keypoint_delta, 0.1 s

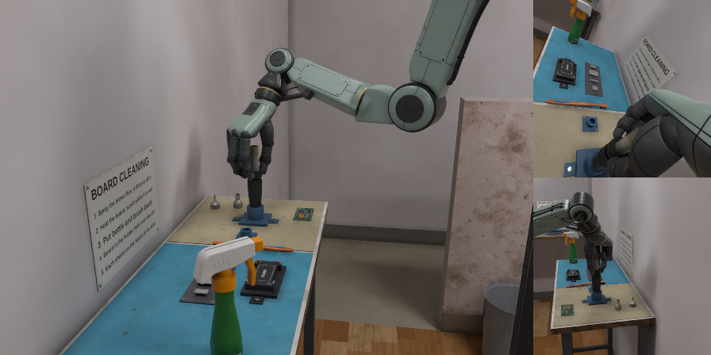R -34 326 1110, 2 100 0, -72 1 -70, 29, tips 19 31 149, 31 79 150, 8 79 150, -13 49 80. Camera 457, 0 30 95, 100 2 0

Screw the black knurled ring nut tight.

R501500500488501489510501511t501509498i499499499m500497499r500500496
